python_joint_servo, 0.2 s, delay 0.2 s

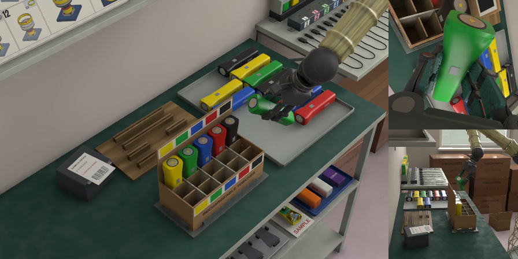R joints 140 43 36 123 -102 -58 51, 719 -259 1018, 49 -17 -86, 32 -88 36, 39. Torso joints 603. Base. Camera 601 983 2108, 19 -70 -69, -97 -26 -1
arm.servo_j([2.449, 0.742, 0.624, 2.150, -1.779, -1.015, 0.897])
arm.gripper.move(0.039)
torso.move(0.603)
base.move(0.000, 0.000, 0.000)

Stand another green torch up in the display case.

arm.servo_j([2.374, 0.604, 0.716, 2.218, -2.117, -1.156, 1.550])
arm.gripper.move(0.033)
